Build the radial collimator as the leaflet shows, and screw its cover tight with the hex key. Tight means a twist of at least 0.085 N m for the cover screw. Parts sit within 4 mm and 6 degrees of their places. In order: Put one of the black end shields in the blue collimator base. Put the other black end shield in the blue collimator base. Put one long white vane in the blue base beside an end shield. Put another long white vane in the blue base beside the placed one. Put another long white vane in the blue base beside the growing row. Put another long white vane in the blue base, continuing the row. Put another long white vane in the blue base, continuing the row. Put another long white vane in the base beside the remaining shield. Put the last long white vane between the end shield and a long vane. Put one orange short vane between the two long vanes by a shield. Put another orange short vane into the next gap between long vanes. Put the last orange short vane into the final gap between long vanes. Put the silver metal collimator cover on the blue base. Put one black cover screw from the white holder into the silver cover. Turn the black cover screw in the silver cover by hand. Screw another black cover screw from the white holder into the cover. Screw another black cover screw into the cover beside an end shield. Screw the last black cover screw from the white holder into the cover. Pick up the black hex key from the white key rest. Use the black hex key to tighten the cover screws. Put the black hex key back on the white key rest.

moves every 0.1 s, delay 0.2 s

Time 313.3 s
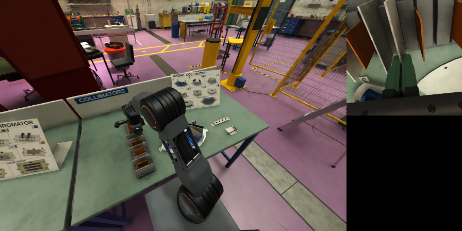C545 R449644364500600500457500590001e499549310

R533470498499515499500
R547483497499521500500
R556492496500524500500
R560496496500525500500
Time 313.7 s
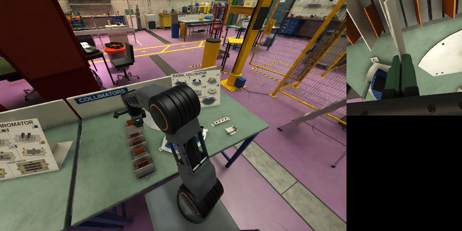C545 R458628363500600499471500596001e509543303

R559497496500526499500
R559498496500526499500
R560497496500526500500
R560497496500526500500
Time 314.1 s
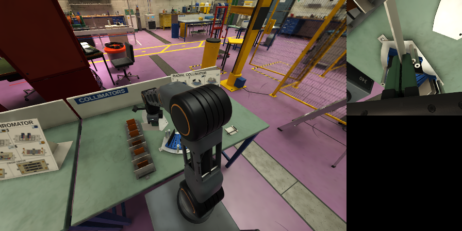C545 R483627362500600500509500600001e520538294

R560497495500526499500
R560497495500526499500
R560497496500526499500
R559498496499526499500
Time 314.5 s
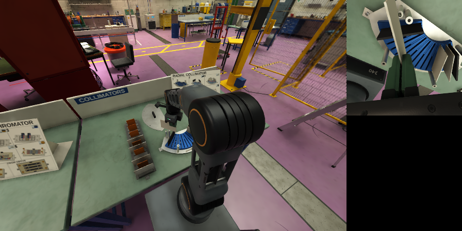C545 R509625360499600500546500589001e527537285

R554502496500524499500
R538514497500517499500
R520527499500508499500
R508535501
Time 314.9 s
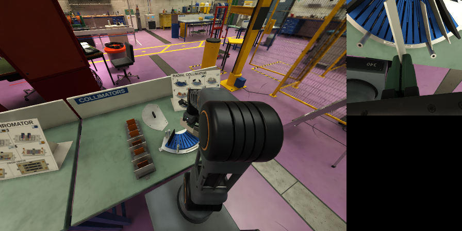C545 R533625358499600500574500567001e528537284

R502536500500501500500
R500532500
R500525500
R500514500
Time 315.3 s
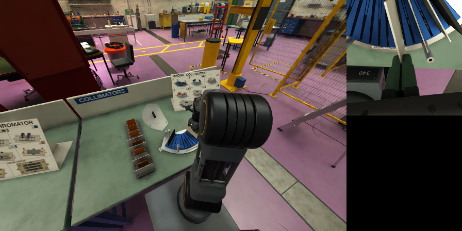C545 R536640358500600500577501563001e529538293

hold
hold
hold
R500501500
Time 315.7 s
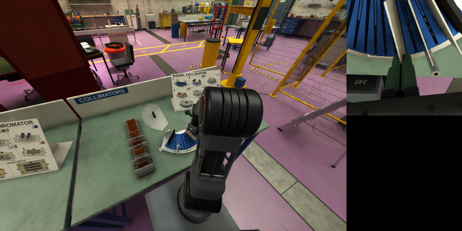C545 R536645358500600500578500563001e530539296

R500503499
R500505499
R501505500
R500505501
R500505500
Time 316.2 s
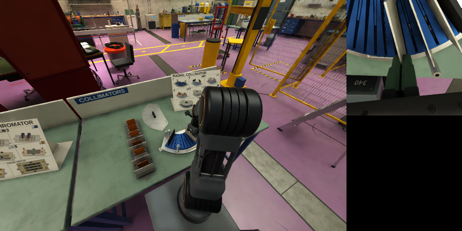C545 R536647358500600500577500563001e530539297

R500506500
R500506500
R500505500
R500505500
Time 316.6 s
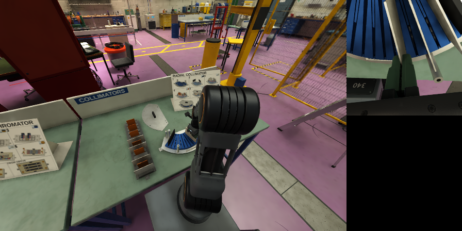C545 R536649358500600500578500563001e530539299

R500504500
hold
hold
R500500500
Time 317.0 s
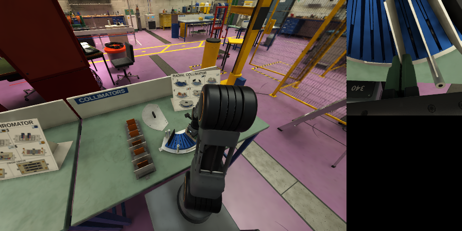C545 R536651358500600500578500563001e530540300

hold
hold
hold
R500500500500500500510
R500500500500500500508
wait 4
R500496500
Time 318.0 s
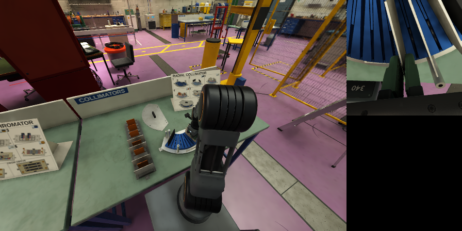C545 R536651358500600500578500563007e530540300

R500486500
R496478500500502500509
R487477500500506500500
R474482499500513500500
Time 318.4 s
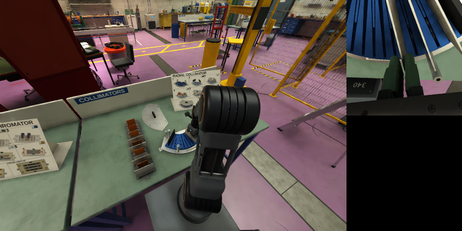C545 R535646358500600500578500562007e529539296

R457491498500523500500
R445498497500529501500
R440500496499532501500
R439501496500532501500
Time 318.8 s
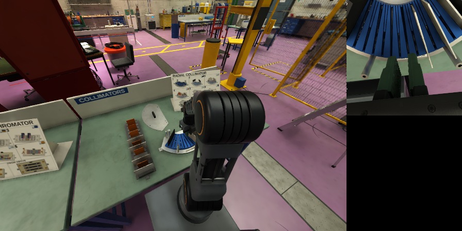C545 R519641357500600500593500536016e526538292

R439501496500532501500
R439500496500533501500
R439501496500533501500
R439501496500532501500
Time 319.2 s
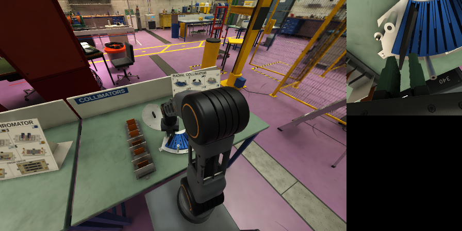C545 R492641355501600500599499488016e520539295

R439501496500532502500
R439501496500532502500
R439501497500532501500
R439501497500532501500
